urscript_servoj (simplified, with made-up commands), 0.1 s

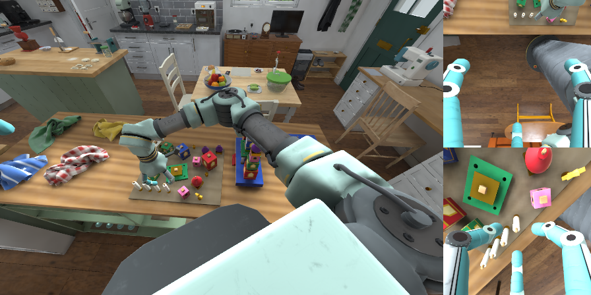R joints 85 5 -100 88 -124 95 77, 464 53 131, 0 -1 -100, -93 36 0, 50, tips 0 -33 147, 28 17 147, -29 17 147. L joints 136 49 -94 104 -109 145 -86, 371 262 532, 0 0 -100, 0 -100 0, 142, tips 0 82 147, 71 -41 147, -71 -41 147. Torso joints 499. Base. Head -26 49. Camera 97 -31 670, 58 -29 -76, -44 -90 0
right: servoj([1.4804, 0.0787, -1.7523, 1.5417, -2.1607, 1.6593, 1.3512])
right: rq_move(165)
right: set_thumb([0.000, -0.033, 0.147])
right: set_index([0.028, 0.017, 0.147])
right: set_middle([-0.029, 0.017, 0.147])
left: servoj([2.3729, 0.8482, -1.6353, 1.8156, -1.9028, 2.5242, -1.4924])
left: rq_move(0)
left: set_thumb([0.000, 0.082, 0.147])
left: set_index([0.071, -0.041, 0.147])
left: set_middle([-0.071, -0.041, 0.147])
set_torso([0.499])
set_base([0.000, 0.000, 0.0000])
set_head([-0.4516, 0.8619])

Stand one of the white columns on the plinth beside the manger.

right: servoj([1.4465, 0.0481, -1.7630, 1.4986, -2.1798, 1.6346, 1.3565])
right: rq_move(166)
right: set_thumb([0.000, -0.032, 0.147])
left: servoj([2.3721, 0.8470, -1.6343, 1.8154, -1.9023, 2.5240, -1.4910])
set_base([0.000, 0.000, 0.0001])
set_head([-0.4497, 0.8621])
